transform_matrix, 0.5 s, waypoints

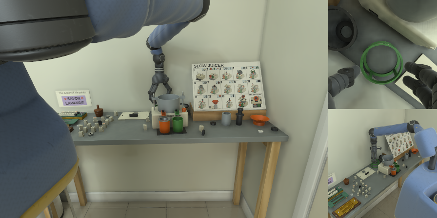R 956 -157 105, -1 0 -100, -74 67 0, 85, tips 0 -54 177, 15 53 178, -15 53 178. Base. Camera -116 -451 426, 91 24 -33, 24 -97 -4
matrix: -0.671 -0.742 -0.007 0.956 -0.742 0.671 -0.003 -0.157 0.007 0.003 -1.000 0.105; gripper: 0.085; thumb: 0.000 -0.054 0.177; index: 0.015 0.053 0.178; middle: -0.015 0.053 0.178
base: 0.000 0.000 0.000

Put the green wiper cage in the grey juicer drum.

matrix: -0.677 -0.736 -0.003 0.956 -0.736 0.677 0.005 -0.158 -0.002 0.005 -1.000 0.077; thumb: 0.000 -0.055 0.177
